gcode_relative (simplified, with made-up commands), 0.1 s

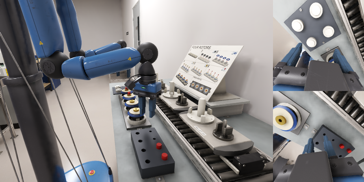R 415 -280 65, 0 1 -100, 71 -70 -1, 31. L 389 339 90, 0 0 -100, 72 -70 0, 94. Base. Camera 282 -776 322, 17 93 -31, 98 -19 -3

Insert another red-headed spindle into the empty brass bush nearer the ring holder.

T1 G91 G1 X1.6 Y-22.7 Z-0.8
